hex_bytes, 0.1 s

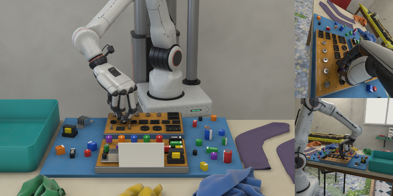R -94 623 1391, 0 100 0, 82 0 -58, 4, tips 22 55 176, 35 80 177, 8 80 176, -14 60 84, -31 58 76. Base. Camera 684, 0 37 93, 100 1 0

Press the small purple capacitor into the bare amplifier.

8008017FB800800800DAE8017E97FE7FD810800804814801800800800800800800800800800
